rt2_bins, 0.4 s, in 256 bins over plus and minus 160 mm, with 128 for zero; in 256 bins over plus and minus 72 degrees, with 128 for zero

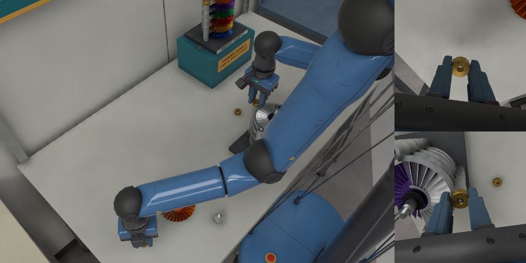R 356 36 190, 0 0 -100, 100 5 0, 26. L 323 574 69, 0 1 -100, -65 -76 0, 26. Base. Camera -33 725 1004, 43 -45 -78, -73 -68 -1

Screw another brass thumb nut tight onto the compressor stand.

0 128 128 128 128 129 70 154 128 128 128 128 128 128 255 128 128 128
